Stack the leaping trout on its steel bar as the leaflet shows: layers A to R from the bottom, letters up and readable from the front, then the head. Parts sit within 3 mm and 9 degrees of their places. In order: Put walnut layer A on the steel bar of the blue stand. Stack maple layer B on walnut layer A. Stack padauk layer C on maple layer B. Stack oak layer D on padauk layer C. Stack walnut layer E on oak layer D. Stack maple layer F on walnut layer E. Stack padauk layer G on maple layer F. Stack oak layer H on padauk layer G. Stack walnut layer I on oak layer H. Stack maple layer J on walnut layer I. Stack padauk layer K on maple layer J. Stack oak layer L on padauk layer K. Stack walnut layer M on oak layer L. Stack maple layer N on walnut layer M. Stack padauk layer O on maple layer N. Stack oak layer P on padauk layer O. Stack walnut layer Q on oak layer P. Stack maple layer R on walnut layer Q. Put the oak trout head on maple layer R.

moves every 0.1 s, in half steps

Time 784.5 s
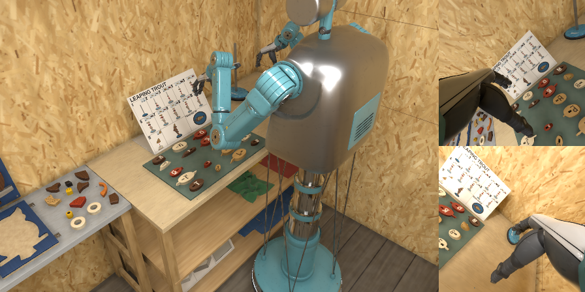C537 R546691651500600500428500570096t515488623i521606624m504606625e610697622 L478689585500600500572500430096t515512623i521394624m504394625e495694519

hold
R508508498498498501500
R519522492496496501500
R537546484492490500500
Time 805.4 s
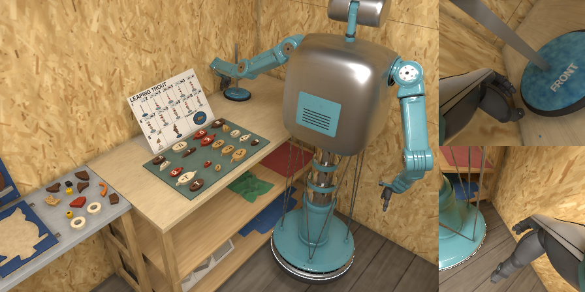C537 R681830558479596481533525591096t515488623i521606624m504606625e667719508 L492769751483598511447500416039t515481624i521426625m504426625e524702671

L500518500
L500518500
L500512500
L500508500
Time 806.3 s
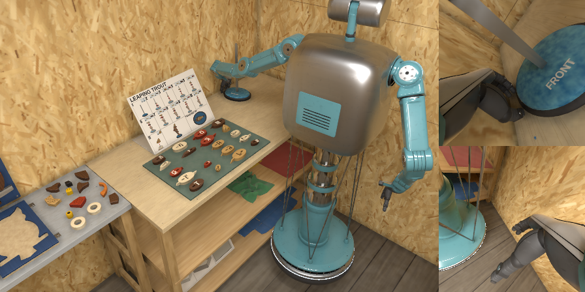C537 R681830559479596481533525591096t515488623i521606624m504606625e667719508 L493772751482598511447500416039t515481624i521426625m504426625e525701674

L508500493500498500500
L510500491500496500500
L509502489500494500500
L509502487500492500500
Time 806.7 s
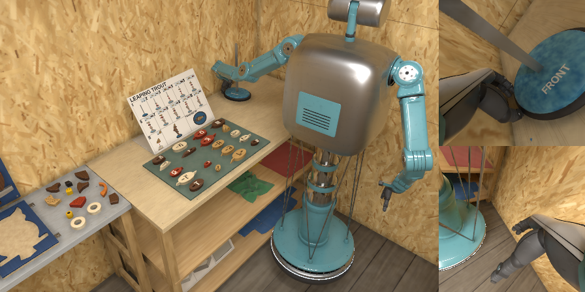C537 R681829559479596481533525591096t515488623i521606624m504606625e667719508 L494772750482598511449500414039t512480624i521426625m504426625e525706668

L508502485500490500500
L510502484499488498500t506501501
L512502484499488498500t508501501
L514502483499490498500t510501501
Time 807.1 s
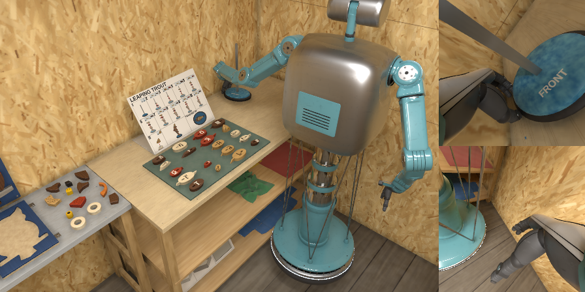C537 R681829559479596481533525591096t515488623i521606624m504606625e667719508 L495772748481598510455500411040t508480624i521424625m504426625e525710662

L512502484499492498500t512501501i501502500
L511502488t513500501i501503500
Lt514500501
L508504493499498498500t514500501
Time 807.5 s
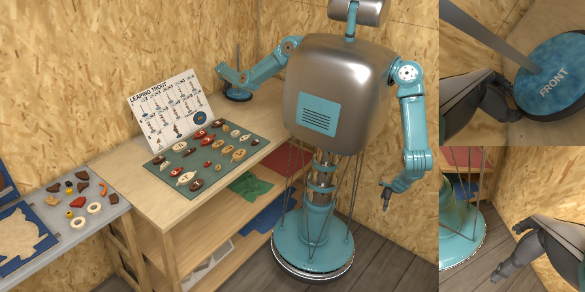C537 R681829559479596481533525591096t515488623i521606624m504606625e667719508 L496772746480598509458500409041t511482624i521425626m504426625e525711660

Lt514499500
Lt514499500
Lt514498499
Lt514498499
hold
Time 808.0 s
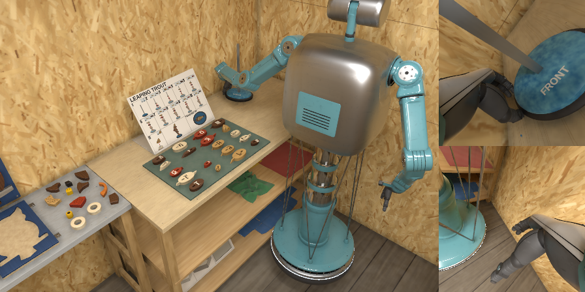C537 R681829559479596481533525591096t515488623i521606624m504606625e667719508 L496772746480598509458500409041t513482624i522426626m504426625e525712659

L509504495497496499500t515497500
L510504493497494499500
L514504490499490498500t515497500
L515504487499488498500i500499500
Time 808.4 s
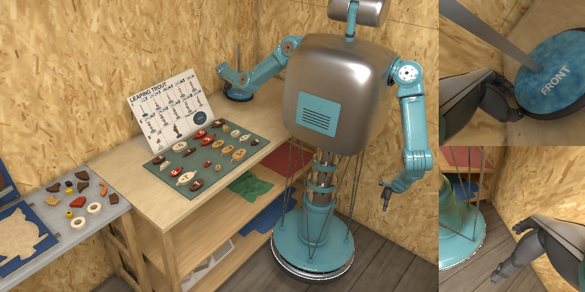C537 R681829559479596481533525591096t515488623i521606624m504606625e667719508 L496771745480598508462500408040t514481624i522427625m504426625e526713658

L516504485499486498500
L516506483499484498500
L516506483499484496500t515498499
L516504485499484496500
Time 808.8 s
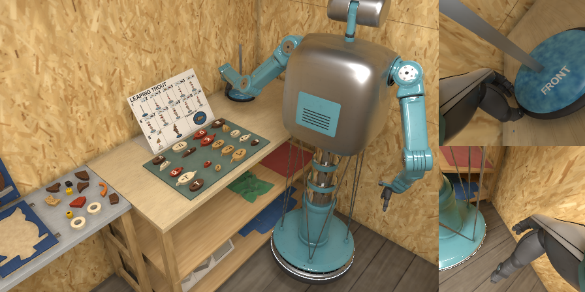C537 R681829559479596481533525591096t515488623i521606624m504606625e667719508 L497772742479598506471500404039t515480624i522426625m504426625e527716653

L514504485499484498500
L514504485499486498500
L515504487499488498500
L514504490499490498500
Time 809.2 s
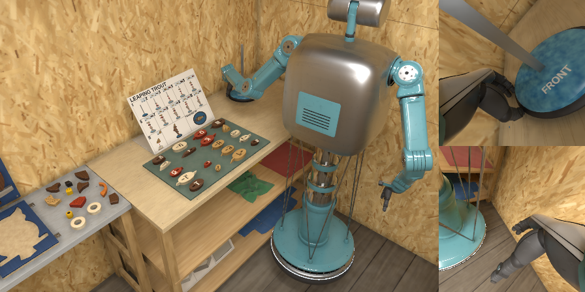C537 R681829559479596481533525591096t515488623i521606624m504606625e667719508 L498771740479598505479500402038t516479624i522426625m504426625e528718650

L509504495t513501500
L503502497
L496496501
L490490501t510501500
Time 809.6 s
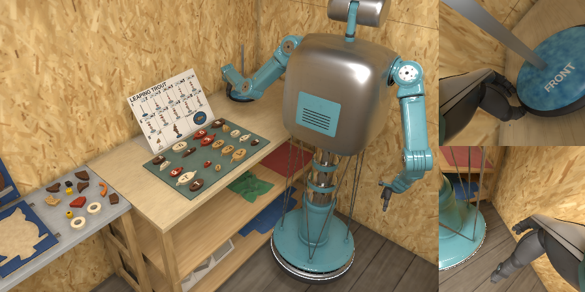C537 R681829559479596481533525591096t515488623i521606624m504606625e667719508 L497771740479598504480500402039t522480624i522426625m504426625e528718650

L492478500t507502500
L494468502t505501500
L495470504t498501501
L494480502t490500500
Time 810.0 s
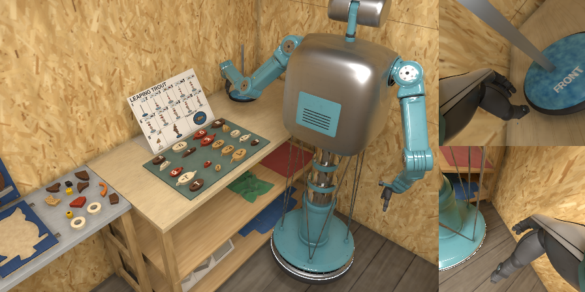C537 R681830558479596481533525591096t515488623i521606624m504606625e667719508 L496765740479598504480500402040t525481625i522426625m504426625e527716650

L498490501t489500500
hold
L500500500
Lt498500500
Lt499500500
hold
Lt500495500i500505500m500505500
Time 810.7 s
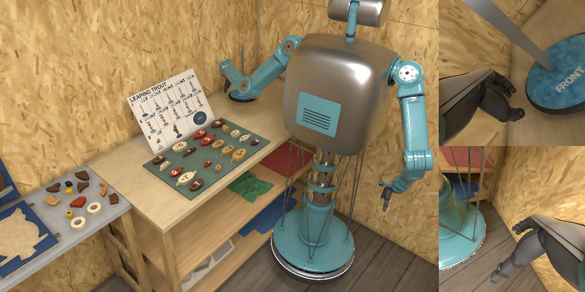C537 R681830558479596481533525591096t515488623i521606624m504606625e667719508 L496765740479598504480500402040t515481624i522426625m504426625e526716650

L500498500t500493499i499505499m500502500
Lt500498500i500502500
Lt500496500i500503500m500501500
L501496496t501488498i500508499m500505499
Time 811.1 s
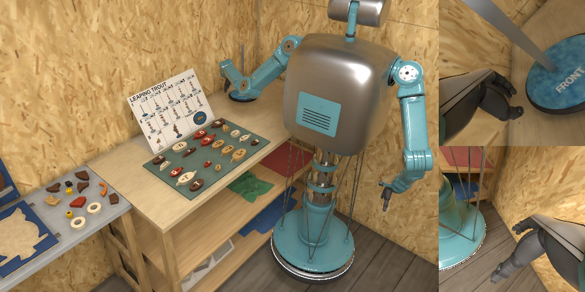C537 R681830558479596481533525591096t515488623i521606624m504606625e667719508 L496764740479598504480500402032t515476624i521430625m504428625e526716650

L499488490t500499500i500501500m500501500
L500474479t499503500m500501500
L501460468500502500500t499506501
L511450453499514496500
